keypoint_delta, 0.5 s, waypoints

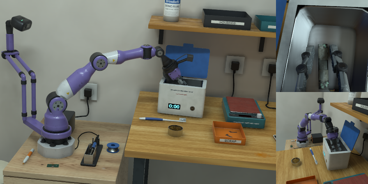R 242 585 1850, 63 77 11, 1 13 -99, 27. Camera 1432, 2 31 95, 100 -6 0

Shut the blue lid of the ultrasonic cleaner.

R447457525550458459518479470
